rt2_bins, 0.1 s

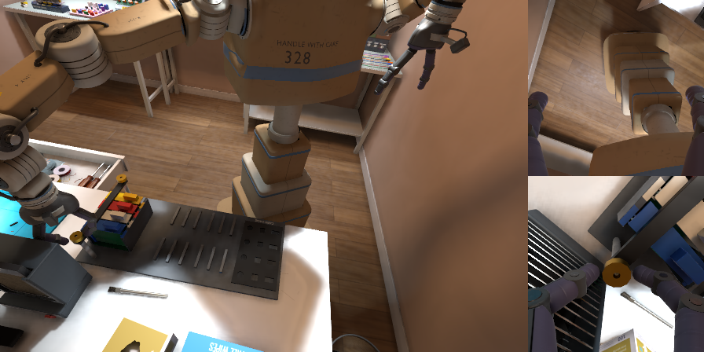R 260 -686 121, 0 0 -100, -18 98 0, 31, tips 0 -24 146, 0 24 146. L 281 144 438, 0 0 -100, 0 -100 0, 126, tips 0 75 146, 0 -74 147. Base. Camera 682 -431 689, -61 33 -72, 38 92 11

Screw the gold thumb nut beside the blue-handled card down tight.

0 128 128 128 128 128 128 192 128 128 128 128 128 128 128 128 128 128 128 128 0 128 128 128 128 128 128 128 128 128
